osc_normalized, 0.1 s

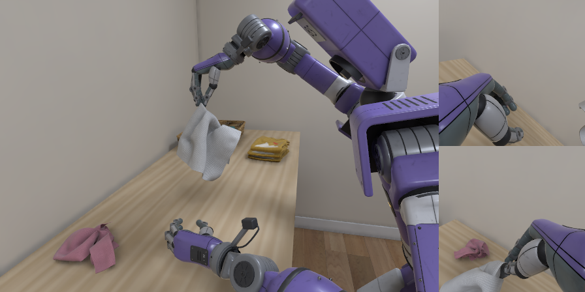R 522 -11 1208, 16 15 -98, 98 6 17, 0, tips 14 41 125, 19 54 126, 4 50 126, -12 47 122. L 496 181 951, 42 -89 -16, -91 -42 -7, 30, tips 15 -24 124, 21 -69 125, 4 -70 125, -12 -70 122. Base. Camera 252 730 1333, 27 -91 -30, -96 -28 -3

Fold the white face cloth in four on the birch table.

[0.000, 0.000, 0.000, 0.000, 0.000, 0.000, 1.00, 0.000, 0.000, 0.000, 0.000, 0.000, 0.000, 0.000, 0.000, 0.000, 0.000, 0.000, 0.000, 0.000, 0.000, 0.000, 0.000, 0.000, 0.000, 0.37, 0.000, 0.000, 0.000, 0.000, 0.000, 0.000, 0.000, 0.000, 0.000, 0.000, 0.000, 0.000, 0.000, 0.000, 0.000]
